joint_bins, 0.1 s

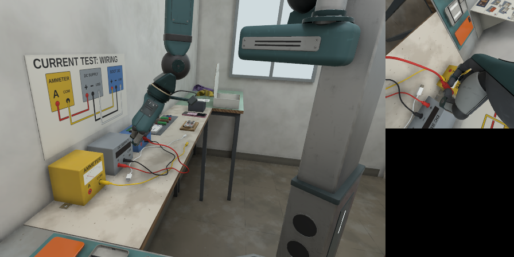R joints -60 58 120 -29 -65, 308 383 159, 57 -10 -81, -33 88 -34, 1, tips 18 35 106, 20 56 108, 7 45 63. Torso joints 916. Base. Camera -238 698 412, 68 -65 -33, -68 -73 4

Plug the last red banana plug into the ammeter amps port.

122 138 114 134 123 0 128 128 128 128 128 128 128 128 128 128 128 128 128
